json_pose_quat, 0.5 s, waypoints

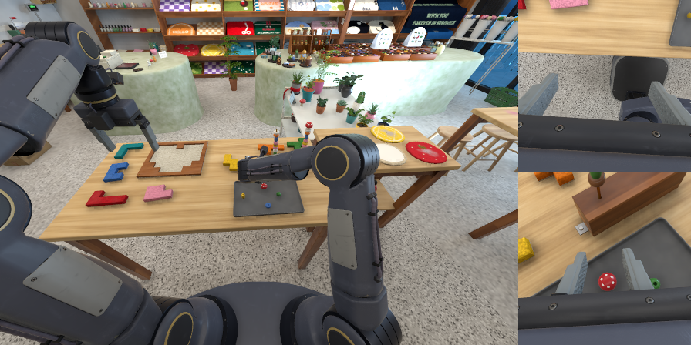R 587 -34 107, 64 -30 -71, -42 -91 0, 42. L 433 342 377, 0 0 -100, 0 -100 0, 110. Camera 53 0 669, 69 -1 -73, -1 -100 0
{"right": {"position": [0.587, -0.034, 0.107], "rotation": [0.084, 0.902, -0.200, 0.374], "gripper": 0.042}, "left": {"position": [0.433, 0.342, 0.377], "rotation": [0.000, 1.000, 0.000, -0.001], "gripper": 0.110}}

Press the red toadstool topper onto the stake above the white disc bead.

{"right": {"position": [0.574, -0.028, 0.058], "rotation": [0.084, 0.902, -0.201, 0.373]}, "left": {"rotation": [0.000, 1.000, 0.000, 0.000]}}
